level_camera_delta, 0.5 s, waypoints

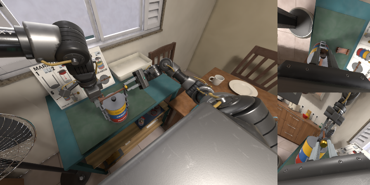R -63 407 386, -79 0 -62, -42 -73 54, 24. L -200 400 278, -5 100 -5, -62 1 79, 24. Base. Camera 621, 0 76 65, 100 0 0

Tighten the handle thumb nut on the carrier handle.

R500500500509500508515 L500500501499500501476 B500500501
